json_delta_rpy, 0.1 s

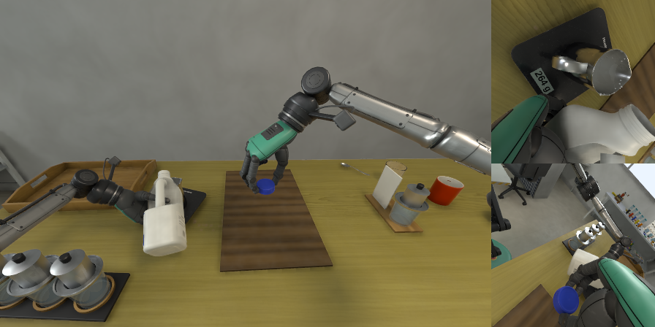R 499 -42 438, 3 0 -100, -34 94 -1, 32, tips 15 23 124, 25 71 126, 6 67 126, -10 43 56, -22 42 51. L 593 241 277, 2 -99 -13, -27 -13 95, 61, tips 7 -6 124, 22 -81 126, 4 -84 127, -12 -88 122, -27 -92 108. Base. Head 0 24. Camera 158 1 703, 85 0 -53, 0 -100 0

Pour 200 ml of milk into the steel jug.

{"right": {"grip": 0.17}, "left": {"position": {"x": -0.3, "y": -0.2, "z": -1.4}, "rotation": {"roll": -0.4, "pitch": 0.7, "yaw": 0.0}, "grip": 0.48, "thumb": {"thumb_x": -1.1, "thumb_y": 0.0, "thumb_z": 0.5}, "ring": {"ring_x": 0.6, "ring_y": 0.1, "ring_z": -0.9}, "little": {"little_x": 1.1, "little_y": -0.3, "little_z": 0.3}}}
